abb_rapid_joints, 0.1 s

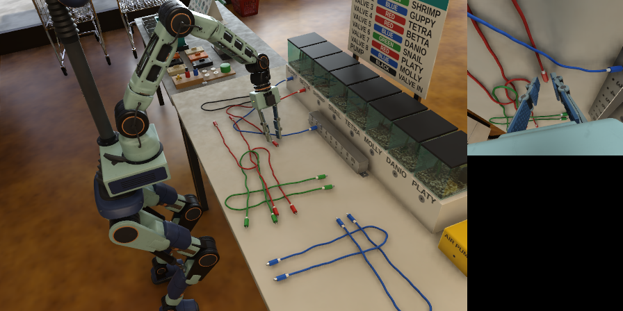R joints 1 31 8 106 -33 48 112, 519 -52 41, 4 -34 -94, 99 13 0, 30. Torso joints 271. Base. Camera 72 -1158 929, 19 75 -63, 94 -33 -10
MoveAbsJ [1.1,31.2,7.7,105.9,-33.1,47.6,111.5], vmax, fine, tool0;
g_MoveTo 30.4;
Set_torso [271.2];
Set_base [0.0,0.0,0.0];

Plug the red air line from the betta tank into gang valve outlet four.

MoveAbsJ [0.7,32.4,7.2,106.1,-33.7,46.3,112.4], vmax, fine, tool0;
